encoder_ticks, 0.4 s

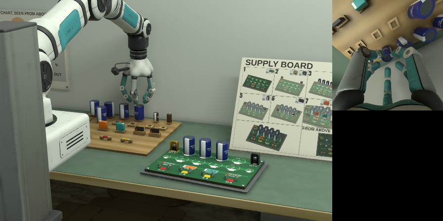R joints -2 63 51 3 63 -5, 795 45 95, 6 5 -100, 99 10 6, 40, tips 0 -28 146, 27 -9 147, 17 23 147, -16 23 147, -27 -8 146. Torso joints 702. Base. Camera -863 -684 607, 89 34 -30, 35 -94 -1
2020,2765,2623,2084,2765,1995,40,0,-28,146,27,-9,147,17,23,147,-16,23,147,-27,-8,146,702,0,0,2048

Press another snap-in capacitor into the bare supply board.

2020,2771,2621,2086,2759,1995,40,0,-28,146,26,-9,146,16,23,146,-17,23,146,-27,-9,146,702,0,0,2048
